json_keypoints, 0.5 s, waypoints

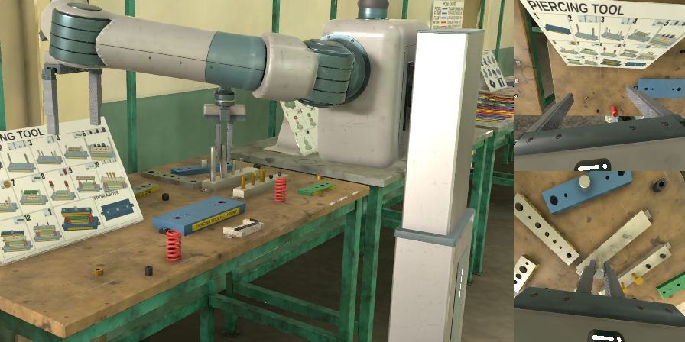R 640 -419 95, 0 1 -100, -85 -52 0, 20. L 648 257 300, 0 0 -100, 0 -100 0, 128. Base. Camera -373 1412 579, 43 -87 -24, -90 -44 3
{"right": {"points": [639.7, -419.1, 215.2, 657.0, -408.0, 95.3, 622.6, -429.0, 95.2]}, "left": {"points": [648.2, 257.0, 419.7, 648.1, 183.1, 299.6, 647.8, 331.1, 299.7]}, "base": [0.0, 0.0, 0.000]}

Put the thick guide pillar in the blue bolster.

{"right": {"points": [640.0, -418.9, 235.9, 648.6, -413.7, 115.9, 631.5, -424.0, 115.9]}, "left": {"points": [648.2, 256.9, 419.6, 648.2, 183.0, 299.6, 647.9, 331.0, 299.6]}, "base": [-0.2, 0.2, 0.000]}
